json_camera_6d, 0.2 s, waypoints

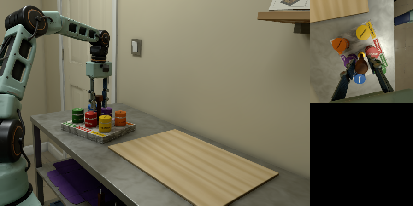R -245 2 1218, -5 97 25, -70 15 -70, 45. Base. Camera 450, 5 -97 -25
{"arm": {"position": [-0.245, 0.002, 1.218], "rotation": [0.716, 0.215, -0.665, -0.696, 0.146, -0.703], "gripper": 0.045}, "base": [0.000, 0.000, 0.000]}

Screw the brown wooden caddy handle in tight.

{"arm": {"position": [-0.245, 0.002, 1.218], "rotation": [0.946, 0.130, -0.297, -0.320, 0.223, -0.921], "gripper": 0.045}, "base": [0.001, 0.001, 0.000]}
